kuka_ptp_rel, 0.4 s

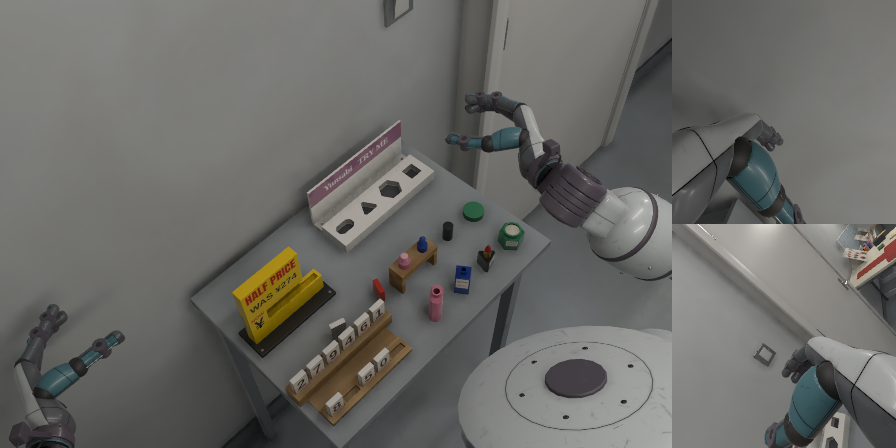R joints 36 54 8 141 18 -70 131, 661 -364 374, 87 48 -14, 47 -88 -5, 82, tips 22 7 153, 30 109 155, 6 109 154. L joints 54 23 29 115 66 -80 75, 720 392 373, 44 -90 0, -88 -43 22, 119, tips 21 13 152, 30 -130 154, 6 -130 154. Torso joints 445. Camera 3 323 1346, 51 -30 -80, -59 -80 -8

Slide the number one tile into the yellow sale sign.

R: PTP_REL {A1 -7.10, A2 3.81, A3 0.72, A4 -0.70, A5 7.05, A6 11.92, A7 -7.87}
R: GRIP(49.8)
R: SET_thumb({thumb_x -0.1, thumb_y 12.9, thumb_z 0.1})
R: SET_index({index_x -0.1, index_y -14.0, index_z 0.1})
R: SET_middle({middle_x 0.0, middle_y -13.4, middle_z 0.1})
L: PTP_REL {A1 -0.15, A2 -0.06, A3 0.02, A4 -0.02, A5 -0.01, A6 0.04, A7 -0.10}
SET_torso({t1 0.9})
